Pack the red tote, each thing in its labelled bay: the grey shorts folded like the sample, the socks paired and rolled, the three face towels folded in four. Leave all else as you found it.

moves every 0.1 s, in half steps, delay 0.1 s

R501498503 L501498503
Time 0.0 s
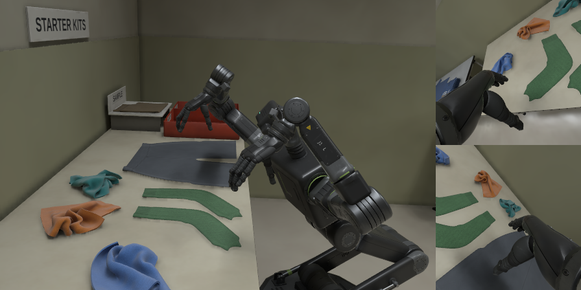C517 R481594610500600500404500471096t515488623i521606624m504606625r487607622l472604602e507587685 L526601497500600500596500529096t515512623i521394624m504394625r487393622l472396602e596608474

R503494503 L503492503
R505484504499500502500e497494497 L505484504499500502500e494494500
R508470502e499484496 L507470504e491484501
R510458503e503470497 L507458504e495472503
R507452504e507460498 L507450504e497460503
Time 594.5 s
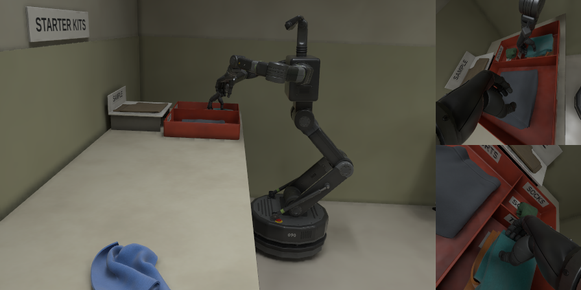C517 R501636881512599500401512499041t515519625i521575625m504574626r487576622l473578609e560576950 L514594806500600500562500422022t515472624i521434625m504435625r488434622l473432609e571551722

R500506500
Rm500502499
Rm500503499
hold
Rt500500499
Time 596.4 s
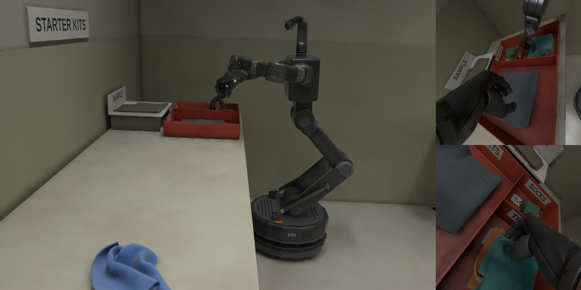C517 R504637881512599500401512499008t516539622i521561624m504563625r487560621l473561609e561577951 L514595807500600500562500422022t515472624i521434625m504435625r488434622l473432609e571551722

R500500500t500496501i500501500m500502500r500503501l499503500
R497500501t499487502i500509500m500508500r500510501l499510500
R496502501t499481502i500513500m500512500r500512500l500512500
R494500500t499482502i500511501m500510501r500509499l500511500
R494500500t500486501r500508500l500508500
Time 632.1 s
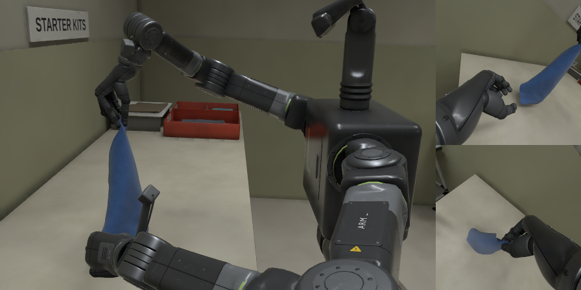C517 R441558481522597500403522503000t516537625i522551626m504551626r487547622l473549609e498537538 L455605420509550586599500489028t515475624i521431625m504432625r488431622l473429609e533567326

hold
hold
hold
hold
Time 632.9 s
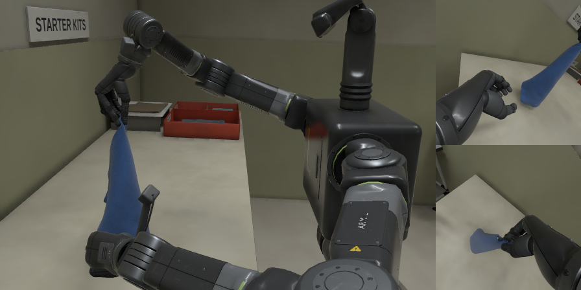C517 R441557481522597500403522502000t516537625i522551626m504551626r487547622l473549609e498537538 L455605420509550586599500489028t515475624i521431625m504432625r488431622l473429609e533567326

hold
hold
hold
hold
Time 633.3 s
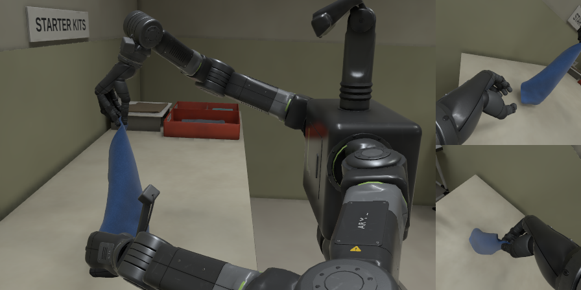C517 R441557481522597500403522502000t516537625i522551626m504551626r487547622l473549609e498537538 L455605420509550586599500489028t515475624i521431625m504432625r488431622l473429609e533567326

hold
hold
hold
R504498501
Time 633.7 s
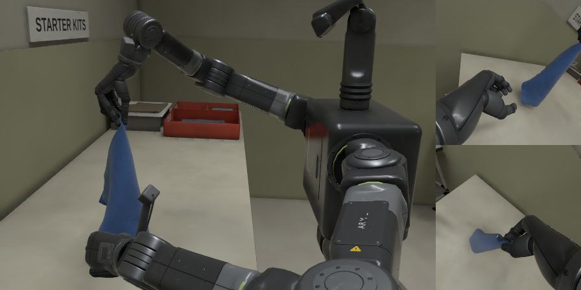C517 R441557481522597500403522502000t516537625i522551626m504551626r487547622l473549609e498537538 L455605420509550586599500489028t515475624i521431625m504432625r488431622l473429609e533567326

hold
hold
hold
hold
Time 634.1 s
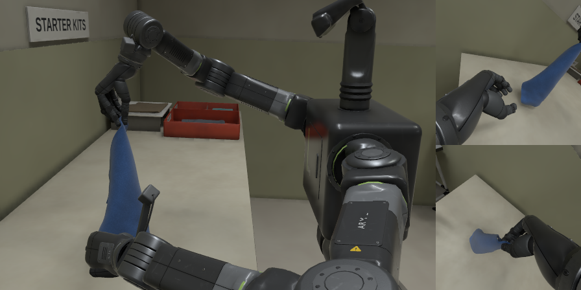C517 R441557481522597500403522502000t516537625i522551626m504551626r487547622l473549609e498537538 L455605420509550586599500489028t515475624i521431625m504432625r488431622l473429609e533567326

hold
hold
hold
hold
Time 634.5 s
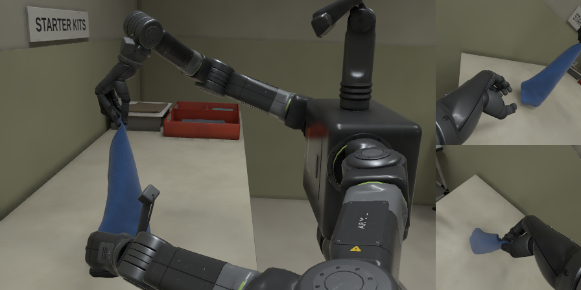C517 R441557481522597500403522502000t516537625i522551626m504551626r487547622l473549609e498537538 L455605420509550586599500489028t515475624i521431625m504432625r488431622l473429609e533567326

hold
hold
hold
hold
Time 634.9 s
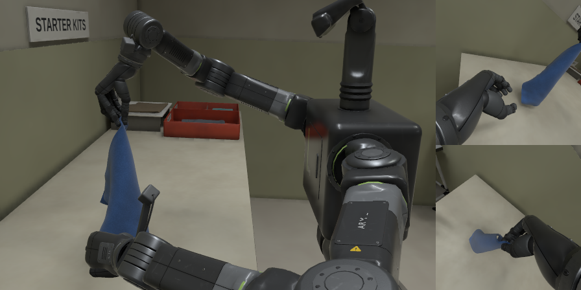C517 R441557481522597500403522502000t516537625i522551626m504551626r487547622l473549609e498537538 L455605420509550586599500489028t515475624i521431625m504432625r488431622l473429609e533567326

hold
hold
hold
hold
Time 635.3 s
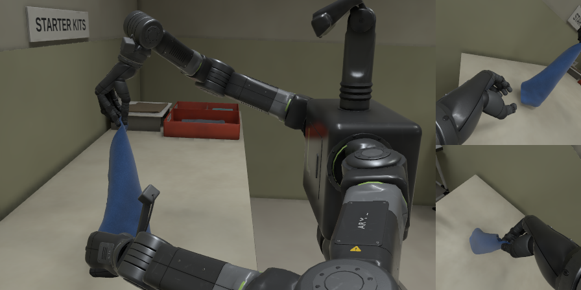C517 R441557481522597500403522502000t516537625i522551626m504551626r487547622l473549609e498537538 L455605420509550586599500489028t515475624i521431625m504432625r488431622l473429609e533567326

hold
hold
hold
hold
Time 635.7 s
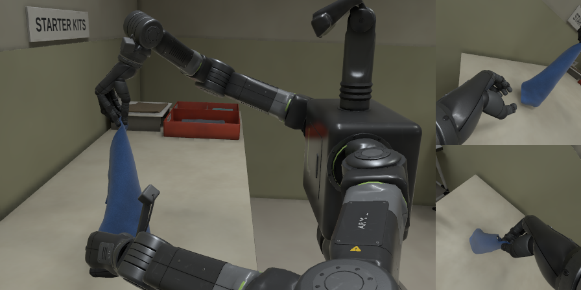C517 R441557481522597500403522502000t516537625i522551626m504551626r487547622l473549609e498537538 L455605420509550586599500489028t515475624i521431625m504432625r488431622l473429609e533567326

hold
hold
hold
hold
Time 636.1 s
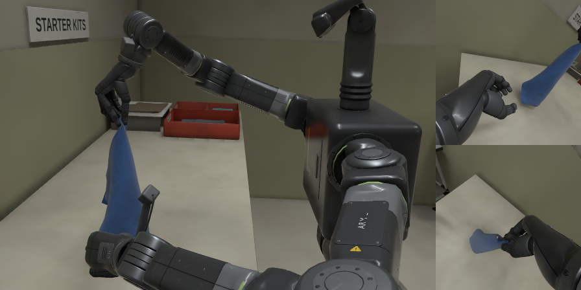C517 R441557481522597500403522502000t516537625i522551626m504551626r487547622l473549609e498537538 L455605420509550586599500489028t515475624i521431625m504432625r488431622l473429609e533567326

hold
hold
hold
hold
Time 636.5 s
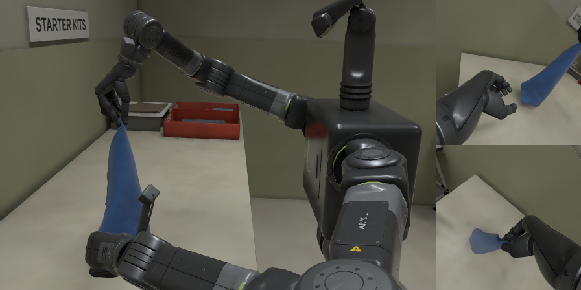C517 R441557481522597500403522502000t516537625i522551626m504551626r487547622l473549609e498537538 L455605420509550586599500489028t515475624i521431625m504432625r488431622l473429609e533567326

hold
hold
hold
hold
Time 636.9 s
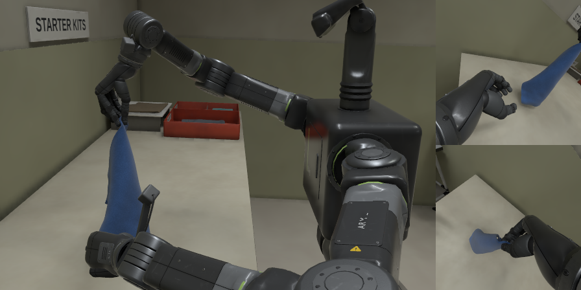C517 R441557481522597500403522502000t516537625i522551626m504551626r487547622l473549609e498537538 L455605420509550586599500489028t515475624i521431625m504432625r488431622l473429609e533567326

hold
hold
hold
hold
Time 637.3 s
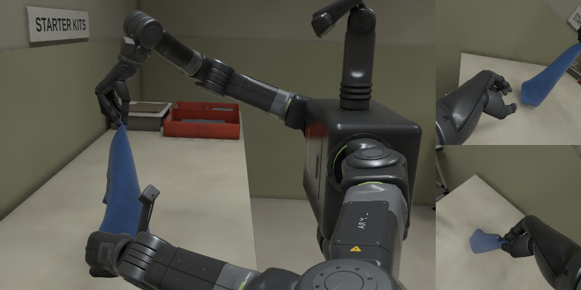C517 R441557481522597500403522502000t516537625i522551626m504551626r487547622l473549609e498537538 L455605420509550586599500489028t515475624i521431625m504432625r488431622l473429609e533567326

hold
hold
hold
hold
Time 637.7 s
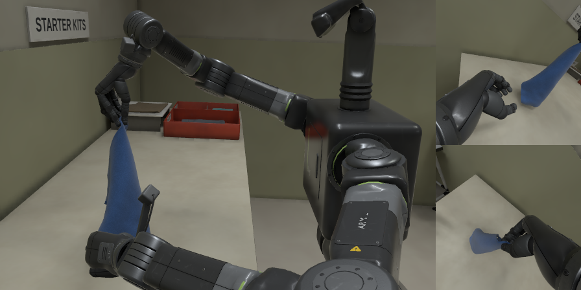C517 R441557481522597500403522502000t516537625i522551626m504551626r487547622l473549609e498537538 L455605420509550586599500489028t515475624i521431625m504432625r488431622l473429609e533567326

hold
hold
R503496503500496500500
R504494501500494500500
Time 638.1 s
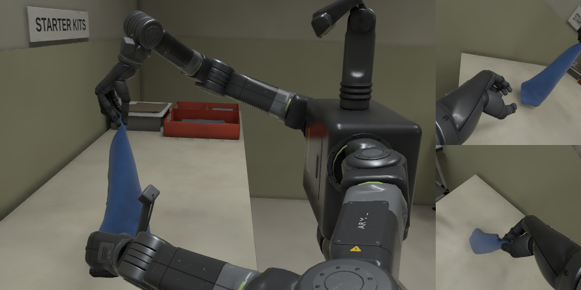C517 R441557481522597500403522502000t516537625i522551626m504551626r487547622l473549609e498537538 L455605420509550586599500489028t515475624i521431625m504432625r488431622l473429609e533567326

R506492502500490500500
R508490501500488500500
R510488503500484500500
R510486501497482501500
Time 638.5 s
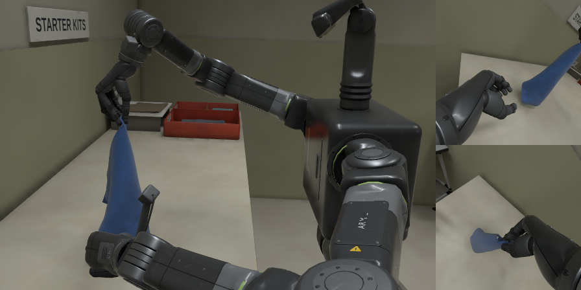C517 R442556481522597502403523497000t516537625i522551626m504551626r487547622l473549609e498537538 L455605420509550586599500489028t515475624i521431625m504432625r488431622l473429609e533567326

R510486501497480501500
R510486501500478500500
R512488502500474500500
R515488501500472500500
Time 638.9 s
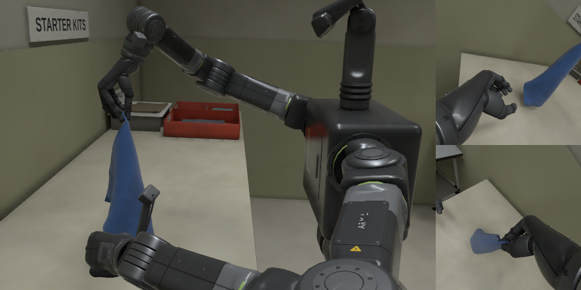C517 R443554481522598503403522486000t516537625i522551626m504551626r487547622l473549609e499537539 L455605420509550586599500489028t515475624i521431625m504432625r488431622l473429609e533567326

R515490501500468500500
R515494501500466500500
R515496501500464500500
R515498501498464499500e500504506
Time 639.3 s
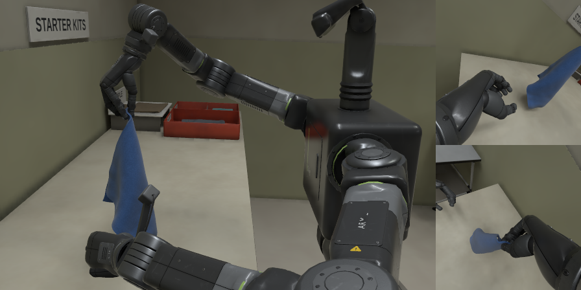C517 R445552481521597508409522465000t517537625i522551626m504551626r487547622l473549609e499537540 L455605420509550586599500489028t515475624i521431625m504432625r488431622l473429609e533567326

R515496501498464499500e502502507
R514496502500466500500
R515498501500464500500
R515498501500464500500
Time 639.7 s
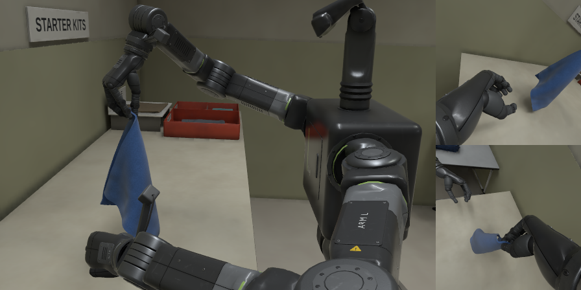C517 R447552481518598513420522445000t517537625i522551626m504551626r487547622l473549609e499538542 L455605420509550586599500489028t515475624i521431625m504432625r488431622l473429609e533567326

R515498501500464500500
R515496501500464500500
R515498501500464500500
R515498501498464499500
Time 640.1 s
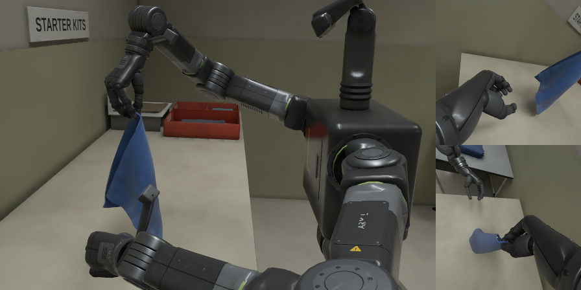C517 R450552480515597517435522427000t517537625i522551626m504551625r487547622l473549609e499540542 L455605420509550586599500489028t515475624i521431625m504432625r488431622l473429609e533567326

R514498502500464500500
R514496502500464500500
R512496502500464500500
R513498500500464500500
